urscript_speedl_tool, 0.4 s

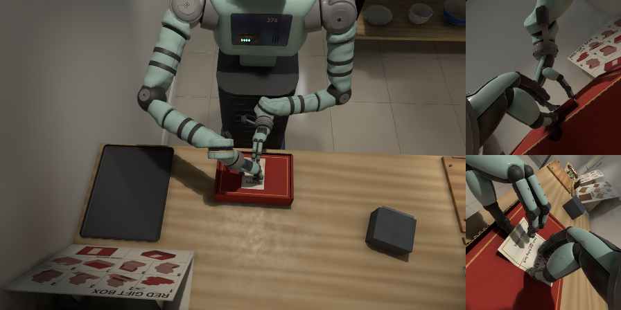R 30 977 398, -5 100 2, 97 6 -24, 29, tips 13 18 105, 18 59 104, 3 59 104. L 51 962 452, -17 56 -81, 5 83 56, 25, tips 13 -17 104, 17 -55 105, 3 -55 105. Base. Camera 1924, -2 90 44, 100 3 0

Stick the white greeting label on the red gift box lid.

speedl(in_tool([0.000, 0.000, 0.000, 0.00, 0.00, 0.00]), a=5) # right
rq_move(155) # right
set_thumb([0.000, 0.000, 0.000]) # right
set_index([0.000, 0.000, 0.000]) # right
set_middle([0.001, 0.003, 0.003]) # right
speedl(in_tool([-0.001, 0.014, -0.022, 0.00, 0.00, 0.00]), a=5) # left
rq_move(186) # left
set_thumb([0.001, -0.009, 0.002]) # left
set_index([0.000, 0.000, 0.000]) # left
set_middle([0.000, 0.000, 0.003]) # left
set_base([0.000, 0.000, 0.000])
